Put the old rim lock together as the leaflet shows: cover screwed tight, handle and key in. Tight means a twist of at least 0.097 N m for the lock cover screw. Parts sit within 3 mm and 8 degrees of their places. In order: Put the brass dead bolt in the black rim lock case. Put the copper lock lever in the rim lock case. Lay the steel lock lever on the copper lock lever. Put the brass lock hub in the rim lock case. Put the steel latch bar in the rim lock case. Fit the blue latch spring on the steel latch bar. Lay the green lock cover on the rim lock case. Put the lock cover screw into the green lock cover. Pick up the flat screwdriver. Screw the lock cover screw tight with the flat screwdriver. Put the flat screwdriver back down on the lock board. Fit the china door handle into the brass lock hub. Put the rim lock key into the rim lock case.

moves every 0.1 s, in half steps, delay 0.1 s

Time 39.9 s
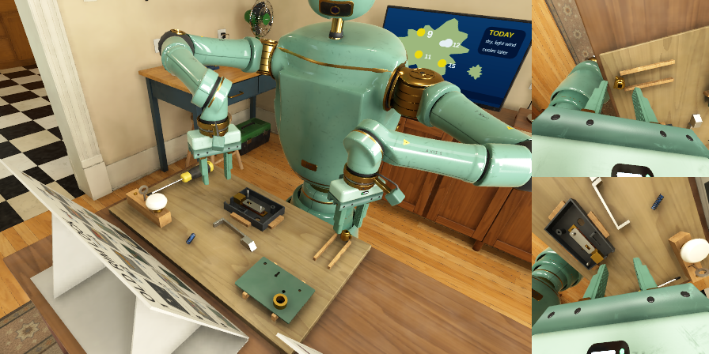C534 R469612412500600501407501464045e438553474 L553626387500600500409500458044e621573370

R394496502500550500500
R394498502501550502504
R401498501501546502500
R411498500500540500503
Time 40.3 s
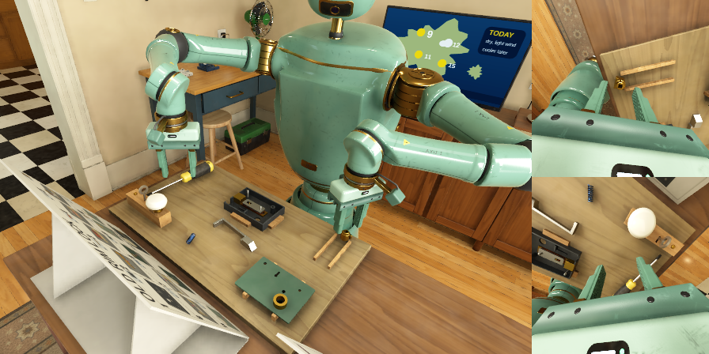C534 R447611414500600501400500500055e433553481 L553626387500600500409500458044e621573370

R427498499500534500500
R440500498501528502500
R456500499501520502500
R469500496500512500500
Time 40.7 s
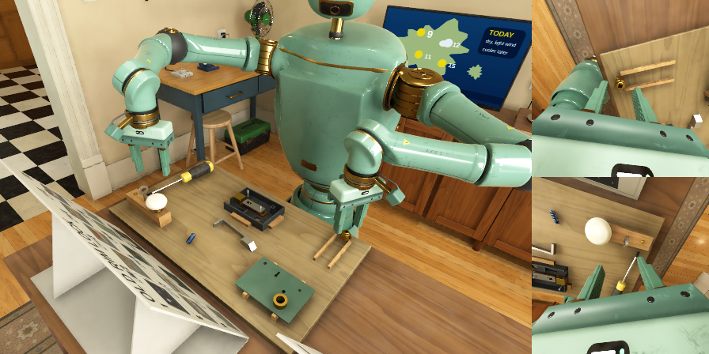C534 R434610415500600501402500521058e432554483 L553626387500600500409500458044e621573370

R481502494500506500500
R490504494500504500500
hold
R495502496
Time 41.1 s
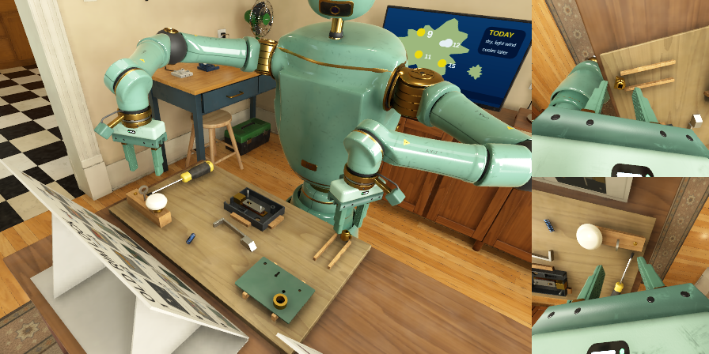C534 R432610415500600501403500525058e432554483 L553626387500600500409500458044e621573370

hold
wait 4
L496518497500502500485
L498530496
L498530496499502498500
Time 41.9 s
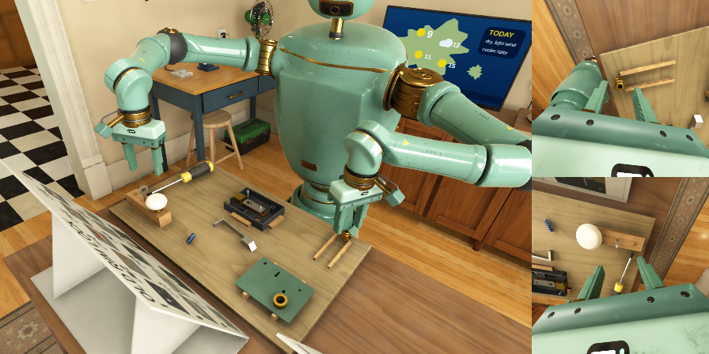C534 R432610415500600501403500525058e432554483 L553627387500600500409500459037e621574370

L499526498
L497516499
hold
L498504496
